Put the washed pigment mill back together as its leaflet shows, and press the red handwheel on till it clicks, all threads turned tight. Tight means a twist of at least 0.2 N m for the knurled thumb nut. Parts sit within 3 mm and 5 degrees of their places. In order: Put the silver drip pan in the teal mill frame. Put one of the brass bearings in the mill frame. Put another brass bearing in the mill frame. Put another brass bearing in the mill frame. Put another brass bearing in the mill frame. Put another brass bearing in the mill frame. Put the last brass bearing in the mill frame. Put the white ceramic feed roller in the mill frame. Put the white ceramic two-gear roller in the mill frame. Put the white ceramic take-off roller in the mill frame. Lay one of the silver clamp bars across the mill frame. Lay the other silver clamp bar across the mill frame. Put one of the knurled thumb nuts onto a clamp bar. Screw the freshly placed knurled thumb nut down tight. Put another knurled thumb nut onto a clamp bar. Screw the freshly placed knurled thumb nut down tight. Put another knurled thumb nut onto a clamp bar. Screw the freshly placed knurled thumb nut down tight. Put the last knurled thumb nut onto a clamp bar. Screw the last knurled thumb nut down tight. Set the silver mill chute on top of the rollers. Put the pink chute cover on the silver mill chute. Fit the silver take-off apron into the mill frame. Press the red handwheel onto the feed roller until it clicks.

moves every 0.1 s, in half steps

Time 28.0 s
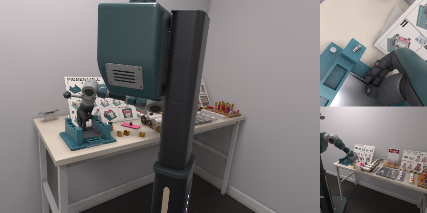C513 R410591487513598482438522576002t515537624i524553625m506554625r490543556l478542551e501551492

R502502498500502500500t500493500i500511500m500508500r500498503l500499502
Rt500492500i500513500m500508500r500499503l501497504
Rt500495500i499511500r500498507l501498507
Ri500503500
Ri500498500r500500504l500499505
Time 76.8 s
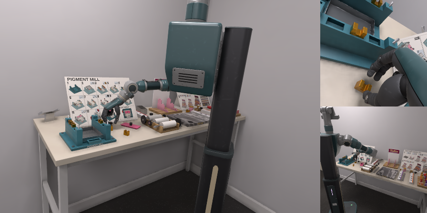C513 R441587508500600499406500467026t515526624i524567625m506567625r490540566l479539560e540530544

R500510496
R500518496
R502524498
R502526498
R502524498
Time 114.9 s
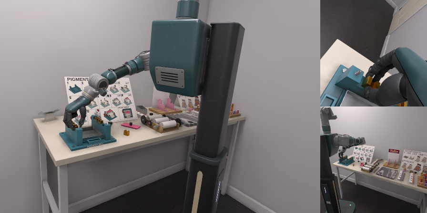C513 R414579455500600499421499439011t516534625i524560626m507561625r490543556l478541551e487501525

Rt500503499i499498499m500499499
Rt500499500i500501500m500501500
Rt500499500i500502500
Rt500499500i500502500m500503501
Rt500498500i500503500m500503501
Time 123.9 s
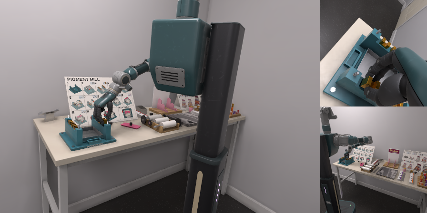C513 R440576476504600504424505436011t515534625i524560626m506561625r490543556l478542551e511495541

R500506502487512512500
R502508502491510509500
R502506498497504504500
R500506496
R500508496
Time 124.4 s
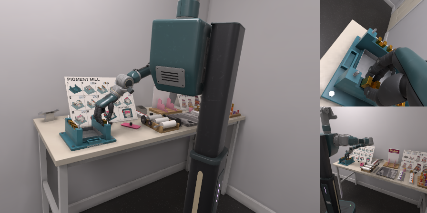C513 R440577477498600497420497440011t515534625i524560626m506561625r490543556l478542551e516499542

R500510496
R502508498
R502506498
hold
hold
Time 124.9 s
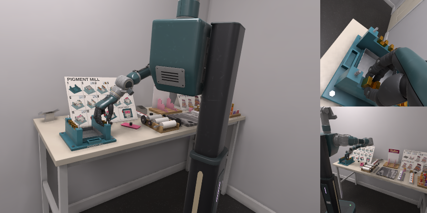C513 R439579476498600497420497440011t515533625i524559626m506560625r490543556l478542551e516500542

Rt501506498i499497499m500498499
Rt500501500i500500501m500500501
Rt500499500i500501500m500501500
Rt500499500i500502500m500502500
Rt500498499i500502499m500503500
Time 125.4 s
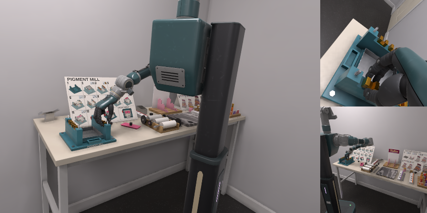C513 R440579476498600497420497440015t515531625i524561626m506561625r490543556l478542551e516500542

Rt500498500i500503500m500504501
Rt500494500i500508500m500510501r500498504l500499503
Ri500507500m500511501r500499504
Rm500507501r500498507l501498506
R500500496i500501500m499500500l500499504
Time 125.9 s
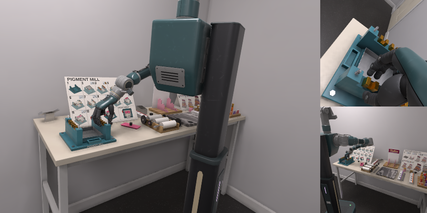C513 R440579477498600497420497440029t515525625i524568626m506571625r490541560l478541554e516500542

Rm500498500r500500504l500500503
Rr500500502l500500502
Rr500500502
Rm500499500
Rr500500502l500500501
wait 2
R502488498l501499501e498484502
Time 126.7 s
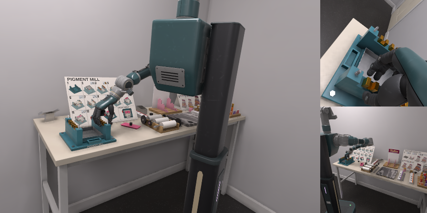C513 R439579476498600497420497440028t515525625i524568626m506568626r490541566l478540559e516500542

R502474498
R502460498
R506452499500496500500t500498500i500502500m500502500
R517452508500490500500t500493500i500508500m500508500
R530458516500484500500t500489500i500512500m500512500
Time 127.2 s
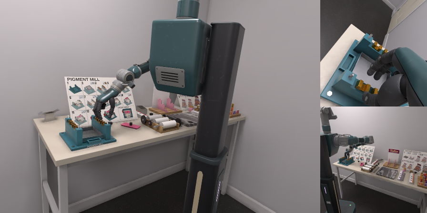C513 R441570477498600497422497438033t515523625i524571626m506571626r490541566l479539560e518493544

R546472527502476498500
R559486533502468498500
R565494540500462498500
R570498542500460500500
R572498541500458500500
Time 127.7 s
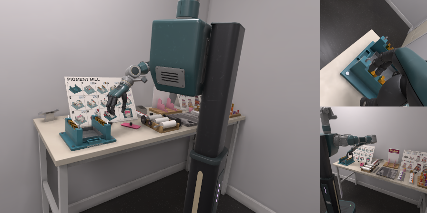C513 R456566487499600498442497419052t515514625i524580626m506581626r490541566l479539560e534489547

R571500539500458498500
R570500542500458498500
R570500544502460500500
R572500543502460500500e552494498
R572500541502460500500
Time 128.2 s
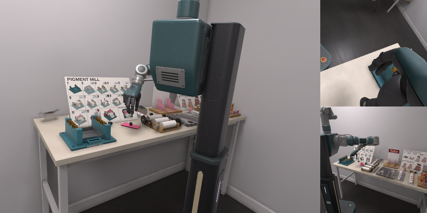C513 R474566498499600498475498403052t515514625i524580626m506581626r490541566l479539560e549491547

R570498542502458498500
R572500543502458498500
R572500543500460498500
R572500543500460500500
R570498544502460500500
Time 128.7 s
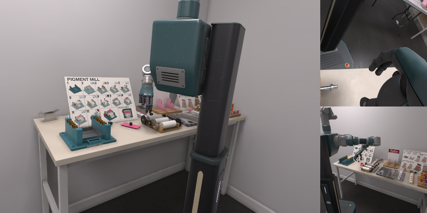C513 R493566510500600498511498401052t515514625i524580626m506581626r490541566l479539560e561490545

R570498544502460498500
R572500543502458498500
R572500543502458500500
R570500544502460500500
R568504542502462500500
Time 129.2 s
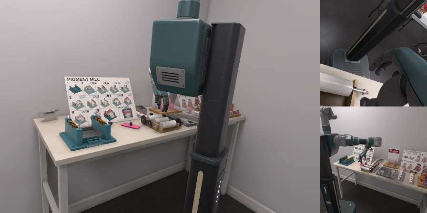C513 R511565522499600499545499411052t515514625i524580626m506581626r490541566l479539560e571490542

R561518537502466498500
R550532528502472498500
R532548518502480500500
R519558510502488500500
R508556503e481506508
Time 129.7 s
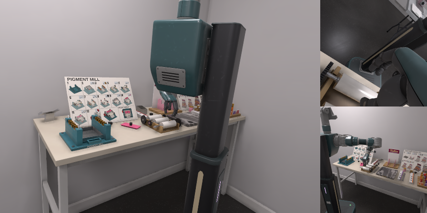C513 R522573529500600499563500423052t515514625i524580626m506581626r490541566l479539560e574491541

R504546500e479502509
R500526498
hold
hold
hold
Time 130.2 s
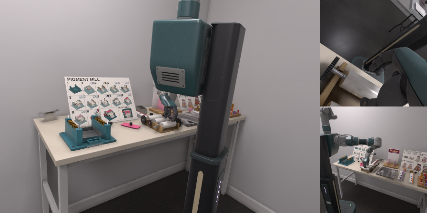C513 R523582529500600500564500423052t515514625i524580626m506581626r490541566l479539560e571491542

R500506496
R498514496
R500522496
R500526498
R502526498
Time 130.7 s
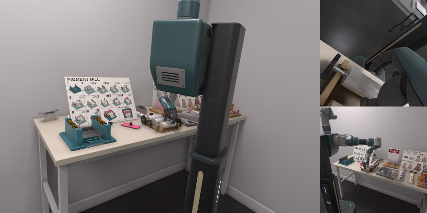C513 R522586529500600500564500423052t515514625i524580626m506581626r490541566l479539560e569493543

R501524496
R502518498
R500512498
hold
hold
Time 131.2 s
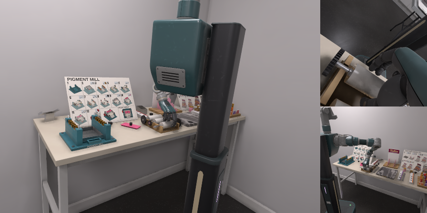C513 R522590529500600500564500423052t515514625i524580626m506581626r490541566l479539560e566494543

hold
Rt500507500i500494500m500495500
hold
Ri500494500m500495500
Rt500505500i500494500m500495500
Rt500499500i500493500m500495500
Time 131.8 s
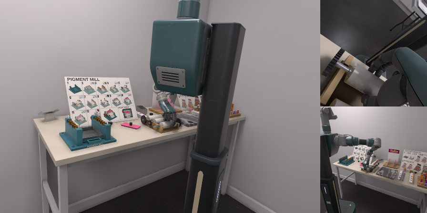C513 R522590529500600500564500423039t515520625i524573626m506575626r490541566l479539560e566494543

Rt500499500i500493500m500494500
Rt500502499i499497499m500499499
R500500498t501516497i499493498m500495498r500500498l500500499
Rt502529492i498487496m500490496r500500497l500500497
Rt504536488i498482495m499485495l501500497
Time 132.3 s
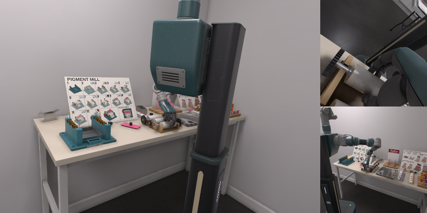C513 R522590529500600500564500423035t515522624i524571626m506571625r490541565l479539558e566494543

Rm499485494r500500497
Ri498481494m499484494r500500497l501501497
hold
Rr500500497l500500498
Rr500500497l500500498
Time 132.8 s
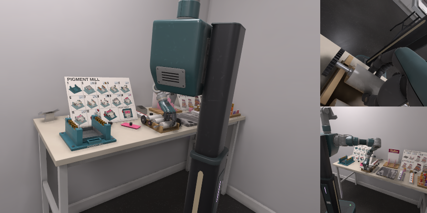C513 R522590529500600500564500423034t515522624i524571625m506571625r490540560l479540554e566494543

R500494498
R500486498r500501497l500501498
R500472498
R500454496
R500436496500502500500t503534488m500485495r499501499l500501499
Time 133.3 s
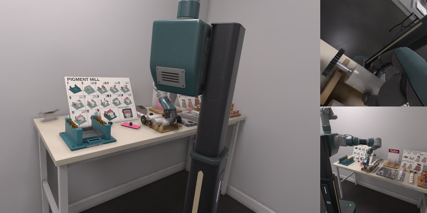C513 R522586529500600500564500423034t515522624i524571625m506571625r491541557l479540552e569493542

R498420496
R489412493
R474418487
R451436476
R427460467
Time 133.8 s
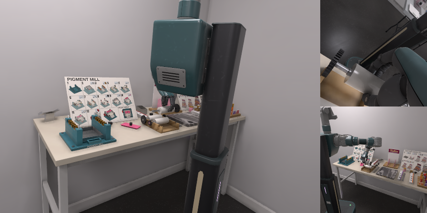C513 R516566526500600500563500423034t515522624i525571625m507571625r490542557l478541551e572490541

R408478459e413496527
R398490454e398498525
R395496449e392498520
R395498447500500502500e391502512
R395496449e390502504
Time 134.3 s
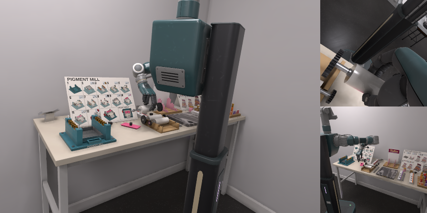C513 R489565514500600500564500423034t514522624i525571625m507571625r490542557l478541551e545490547

R393496449
R393496451
R393496449
R395496449e390506471
R393496449
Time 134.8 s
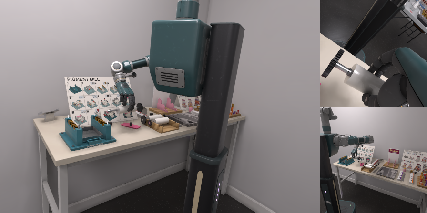C513 R461565502501600499564499423034t514522624i525571625m507571625r490542557l478541551e516492543

R393496451502500502500
R395496451t505534488m499484494r500501499
R395496449e402510442
R395496449e401508432
R397498450e410512427
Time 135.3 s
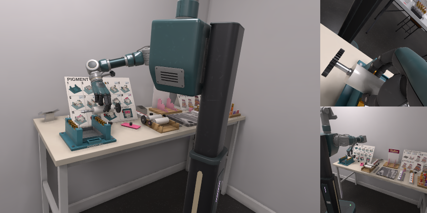C513 R433565489501600500564500423034t515522624i525571625m507571625r490543556l478541551e490495529

R404502454500498502500e413518418
R419508462e428520420
R440518471e445522430
R464524482e466522450
R485526490e480520468
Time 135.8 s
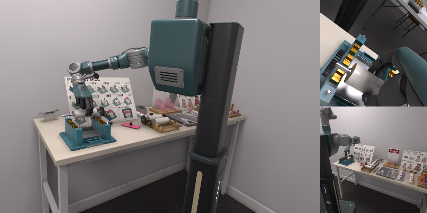C513 R415570482501600500564499423034t515522624i525571625m507571625r490543556l478541551e473500511

R496518497e492514483
R502506498e493506491
R502498498
hold
hold
R502498498500502502500
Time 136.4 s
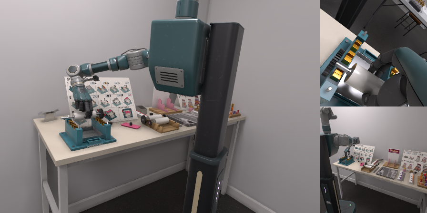C513 R415572482500600500564500423034t515522624i525571625m507571625r490543556l478541551e472502509

R502502500
R502506500
R500508500
R500512498
R501514496
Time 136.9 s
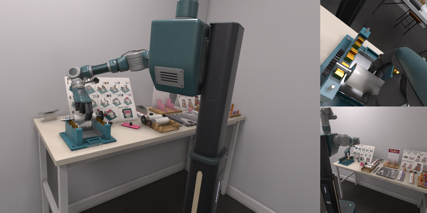C513 R415576482499600500563500423034t515522624i525571625m507571625r490543556l478541551e472503509

R503512496
R502510498
R502506498
R501502496
hold
R502496498
